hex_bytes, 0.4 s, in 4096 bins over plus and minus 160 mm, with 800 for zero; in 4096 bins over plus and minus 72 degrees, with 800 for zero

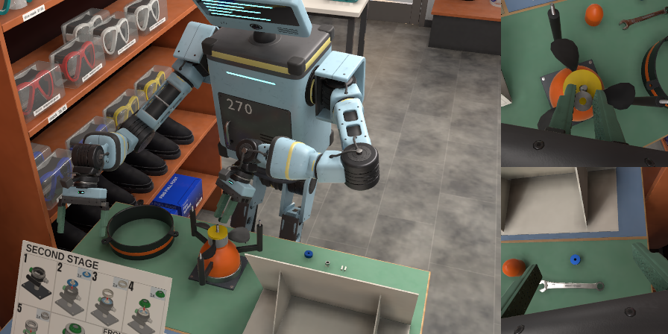R -480 1064 1278, -8 81 -59, -99 0 14, 110. L -92 1063 1337, -42 85 -32, -61 0 79, 22. Base. Camera 1259, 0 56 83, 100 1 0

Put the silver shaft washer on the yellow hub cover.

80080080080080080000086C7F98C6800800800FFF800800800
